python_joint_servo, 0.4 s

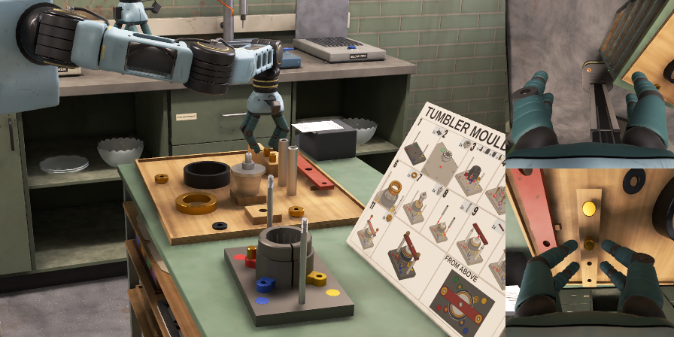R joints 74 40 -78 71 -102 87 56, 569 -265 65, 0 0 -100, -90 43 0, 32, tips 19 -24 131, 19 24 131, -19 24 131, -19 -24 131. L joints 101 36 -84 101 -79 100 -24, 453 114 247, 0 0 -100, 0 -100 0, 112, tips 19 66 131, 19 -66 131, -19 -66 131, -19 66 131. Torso joints 775. Base. Camera -589 -1473 576, 64 69 -32, 74 -68 1
right.servo_j([1.290, 0.703, -1.363, 1.244, -1.782, 1.524, 0.971])
right.gripper.move(0.032)
right.move_thumb(0.019, -0.024, 0.131)
right.move_index(0.019, 0.024, 0.131)
right.move_middle(-0.019, 0.024, 0.131)
right.move_ring(-0.019, -0.024, 0.131)
left.servo_j([1.757, 0.637, -1.473, 1.765, -1.382, 1.745, -0.418])
left.gripper.move(0.112)
left.move_thumb(0.019, 0.066, 0.131)
left.move_index(0.019, -0.066, 0.131)
left.move_middle(-0.019, -0.066, 0.131)
left.move_ring(-0.019, 0.066, 0.131)
torso.move(0.775)
base.move(0.000, 0.000, 0.000)

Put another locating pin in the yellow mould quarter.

right.servo_j([1.276, 0.697, -1.368, 1.233, -1.788, 1.505, 0.968])
